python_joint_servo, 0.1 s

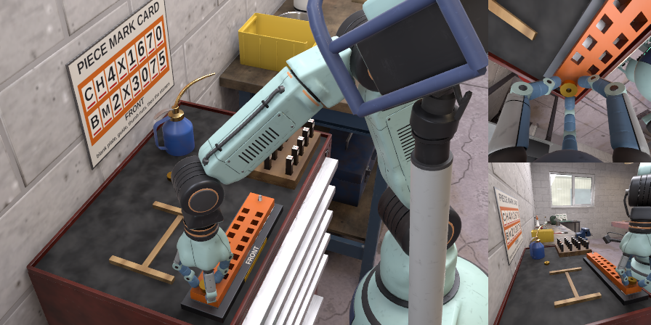R joints -38 6 117 -7 51 -145, 305 237 64, 0 -1 -100, -99 -12 0, 32, tips 0 -24 146, 21 12 146, -21 12 147. Torso joints 266. Base. Camera -55 838 933, 32 -70 -64, -92 -40 -2
arm.servo_j([-0.664, 0.105, 2.042, -0.127, 0.885, -2.523])
arm.gripper.move(0.032)
arm.move_thumb(0.000, -0.024, 0.146)
arm.move_index(0.021, 0.012, 0.146)
arm.move_middle(-0.021, 0.012, 0.147)
torso.move(0.266)
base.move(0.000, 0.000, 0.000)

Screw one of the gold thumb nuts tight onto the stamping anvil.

arm.servo_j([-0.664, 0.103, 2.045, -0.127, 0.881, -2.916])
arm.move_index(0.020, 0.012, 0.146)
